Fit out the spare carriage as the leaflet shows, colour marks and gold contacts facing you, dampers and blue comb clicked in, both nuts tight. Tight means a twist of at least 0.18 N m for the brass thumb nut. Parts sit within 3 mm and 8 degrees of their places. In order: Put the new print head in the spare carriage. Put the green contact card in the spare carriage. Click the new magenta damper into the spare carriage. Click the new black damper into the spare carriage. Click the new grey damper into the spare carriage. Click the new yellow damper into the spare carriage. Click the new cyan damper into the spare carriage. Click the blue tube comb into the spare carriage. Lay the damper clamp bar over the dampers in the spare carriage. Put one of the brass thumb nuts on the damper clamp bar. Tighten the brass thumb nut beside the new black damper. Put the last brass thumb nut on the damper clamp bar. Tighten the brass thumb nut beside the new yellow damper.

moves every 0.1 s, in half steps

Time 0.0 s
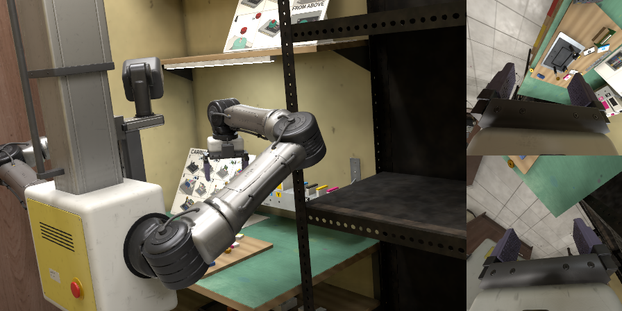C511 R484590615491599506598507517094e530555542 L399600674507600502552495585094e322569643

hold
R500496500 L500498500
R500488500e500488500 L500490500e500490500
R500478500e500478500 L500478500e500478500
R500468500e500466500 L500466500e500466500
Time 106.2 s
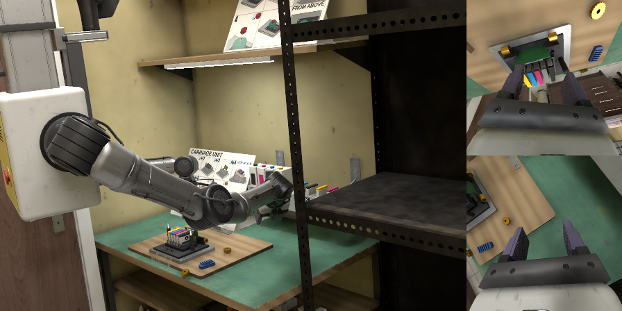C511 R512639669480571567596500528062e473597572 L448642688497599484524485404066e368592704

L533514397510594485500e550514483
L532518399511594489500
L532524401510592491500
L528536404509588493500
L525546411509582495500
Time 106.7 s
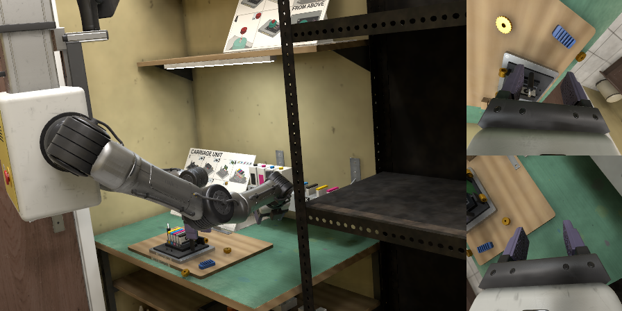C511 R512639669480571567596500528062e473597572 L456648661498600495441495420066e383597697

L521554433508564497500
L516558455506544496500
R500500500 L507546477503524497500
L501530492
hold
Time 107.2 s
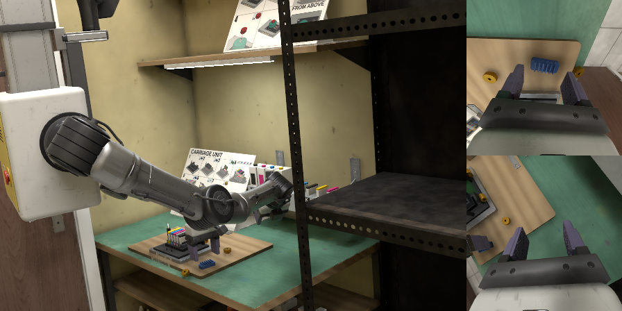C511 R512639668480571567596500528062e473597572 L460660650500600500416500446066e390602690

L500504500
L500500500500500500500
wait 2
L500506500
L500514500
L500522500
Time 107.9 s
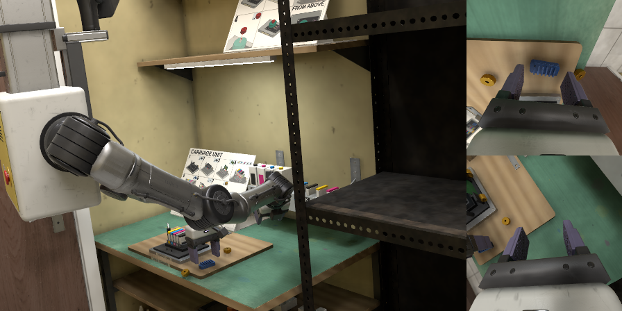C511 R512639669480571568596500528062e473597572 L460662650500600500416500446066e390603690

L500526500498500499478
L500524500
L500518500
L500508500
hold
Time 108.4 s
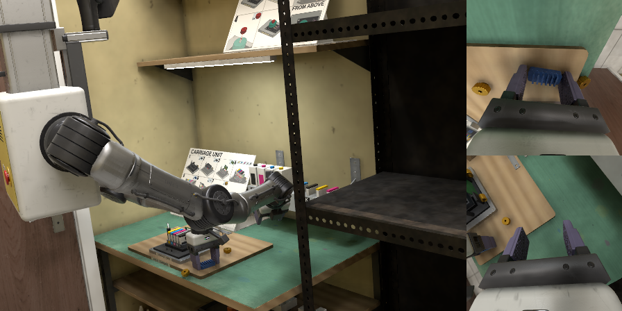C511 R512639668480571567596500528062e473597572 L460667650500600499416500446053e389605688

hold
hold
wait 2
L500490500500500500490
L500478500
L497458503500494500500
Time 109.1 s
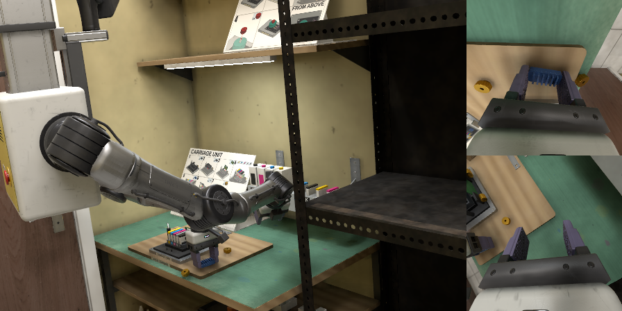C511 R512639668480571568596500528062e473597572 L460665650500600500416500446051e389604689

L493440506500484500500
L482428517502464501500
L470422527500442500500
L454430540499422502500
L439444549499406502500e433484533
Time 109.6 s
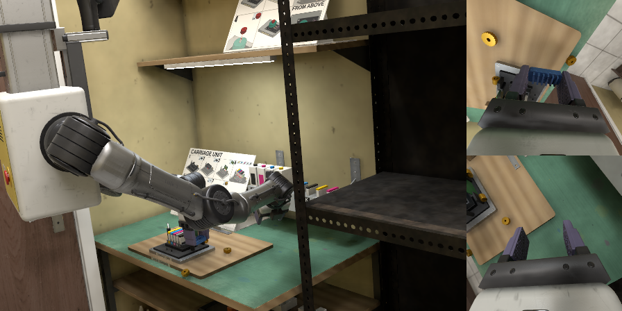C511 R512639668480571568596500528062e473597572 L453647655501600500445500417051e382600696

L429464558499400502500
L425482563500398500500
L424500564500398500500
L426518561499402502500
L438540553499414502500
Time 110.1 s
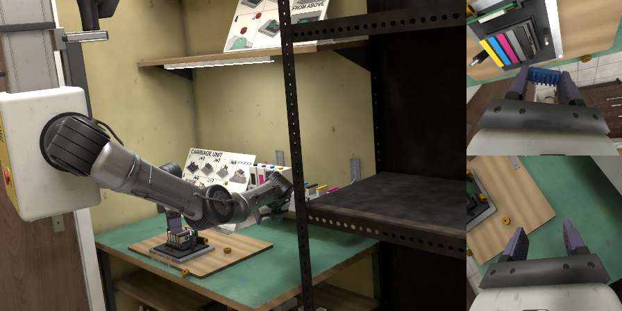C511 R512639669480571568596500528062e473597572 L434643671500600499534499406051e358596702

L451558541500430500500
L470564527500454500500
L484560513502478501500
L496542505502492501500
L500524500
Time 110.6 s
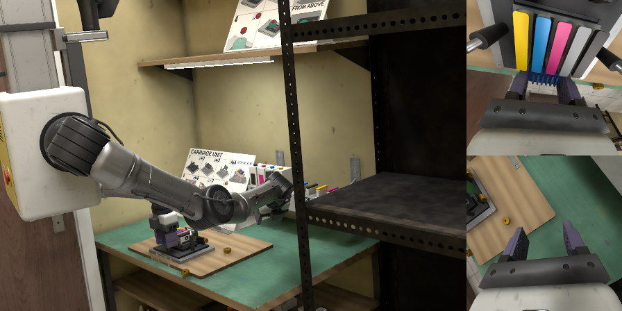C511 R512639668480571567596500528062e473597572 L426658678500600500567500425051e348599699

L500510500
hold
hold
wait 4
L501502498
L501504498
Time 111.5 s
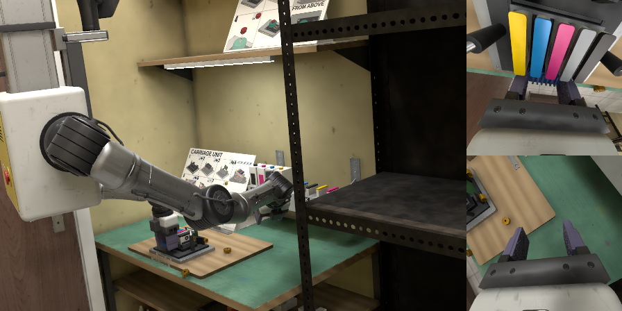C511 R512639669480571568596500528062e473597572 L426659678500600500567500425051e348600699

L501506498
L500508500
L500508500
L500510500
L500510500
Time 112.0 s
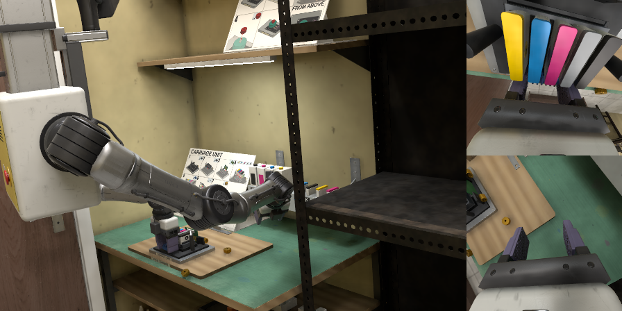C511 R512639669480571568596500528062e473597572 L426662678500600500567500425051e349600698

L500510500
L498510499
L498512499
L499516497500500500500
L499520497
L499520497
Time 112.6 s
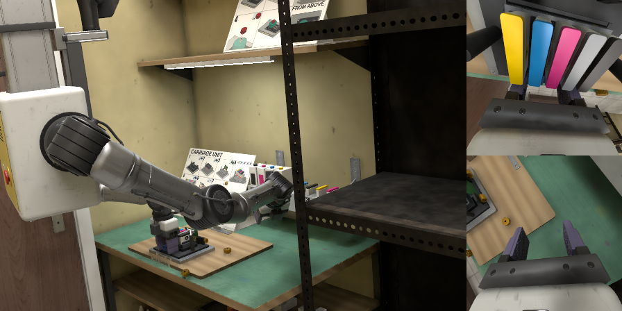C511 R512639669480571568596500528062e473597572 L426662678501600500567500425051e348601698

hold
hold
L499510497
L499502497500500500511
L499500497
hold
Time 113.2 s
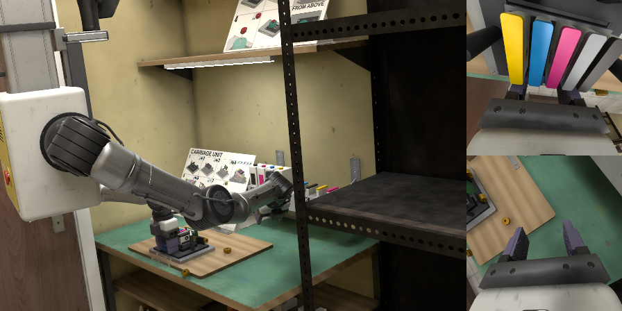C511 R512639669480571568596500528062e473597572 L426662678501600500567500425051e348601698

hold
hold
hold
hold
hold
L500490500
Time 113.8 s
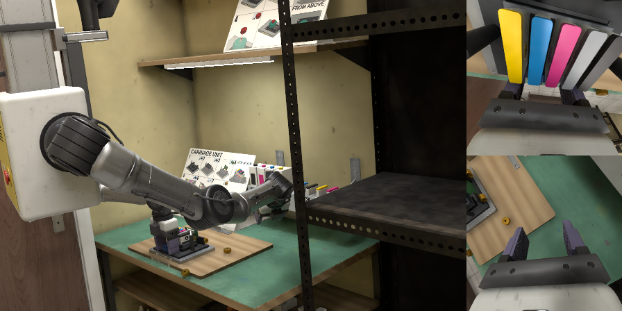C511 R512639669480571568596500528062e473597572 L426662678501600500566500425062e348601698

L502478501
L501462503
L501448503499502502500
L505438509499508502500
L512432518499516502460
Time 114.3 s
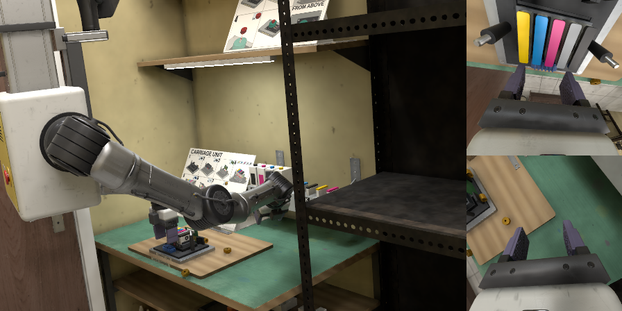C511 R512639668480571568596500528062e473597572 L427651678500600500565500424062e349597701

L524436538500530506460
L536444555501544509460
L548458569500554511500
L552472575502560512462
L553484577502564512500
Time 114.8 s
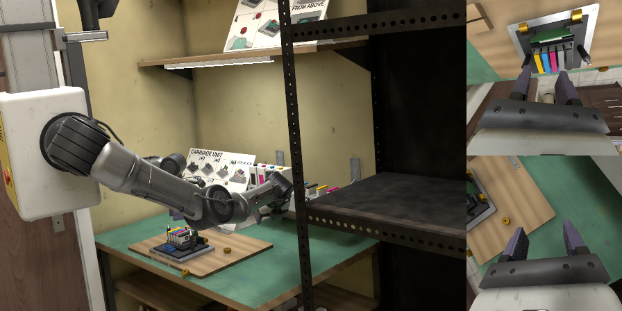C511 R512639669480571568596500528062e473597572 L435638691493600501533503406044e360590706

L552490579502564512500
L553496582502564512500
L553500582502564512500
L554506580503564510500
L554512580503564510500
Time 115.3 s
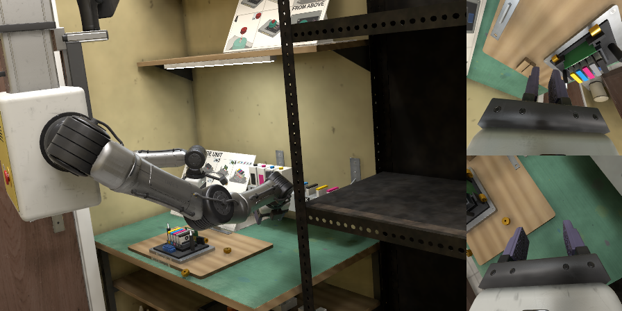C511 R512639669480571568596500528062e473597572 L451637715485598509469504405020e376585707

L554520580503564510500
L554530576503562510500
L545550566503552508500
L534566550504540506500
L518574529503524503500
